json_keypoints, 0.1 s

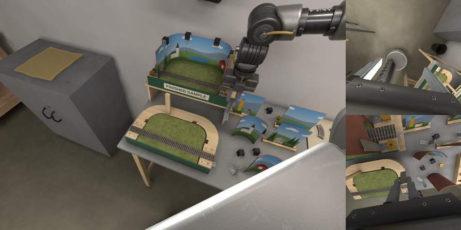R 449 -428 286, 1 0 -100, -67 -74 0, 19. L 330 400 498, 0 0 -100, 82 -57 0, 110. Base. Head -23 52. Camera 119 -30 768, 57 -24 -79, -39 -92 0
{"right": {"points": [448.5, -427.1, 405.8, 462.3, -413.2, 285.8, 436.2, -442.1, 285.8]}, "left": {"points": [329.5, 400.8, 618.5, 382.9, 363.0, 498.7, 276.3, 437.5, 498.2]}, "base": [0.0, 0.0, 0.000], "head": [-0.403, 0.907]}

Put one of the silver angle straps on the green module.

{"right": {"points": [465.4, -362.3, 401.6, 473.9, -356.7, 281.6, 456.7, -367.4, 281.6]}, "left": {"points": [329.6, 401.2, 618.1, 383.0, 363.4, 498.4, 276.4, 437.8, 497.9]}, "base": [-0.1, 0.0, 0.001], "head": [-0.401, 0.907]}
